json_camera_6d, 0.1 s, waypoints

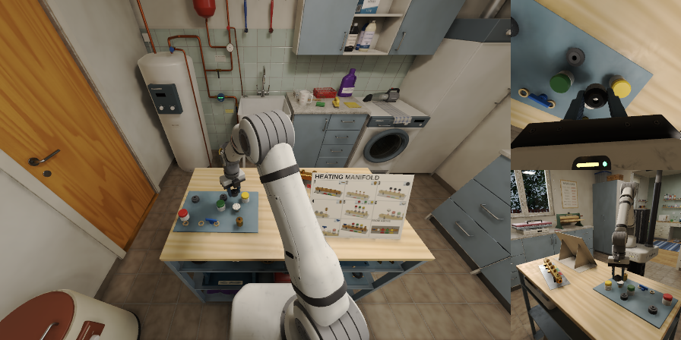R -106 111 854, -1 74 67, 84 -37 41, 38. Base. Head 0 42. Camera 753, 0 -74 -67
{"arm": {"position": [-0.106, 0.111, 0.854], "rotation": [-0.550, -0.564, 0.616, 0.835, -0.367, 0.410], "gripper": 0.038}, "base": [0.000, 0.000, 0.000], "head": [0.001, 0.734]}

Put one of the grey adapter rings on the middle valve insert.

{"arm": {"position": [-0.003, 0.087, 0.871], "rotation": [-0.823, -0.381, 0.420, 0.568, -0.552, 0.611], "gripper": 0.000}, "base": [0.001, 0.000, 0.001], "head": [-0.005, 0.734]}
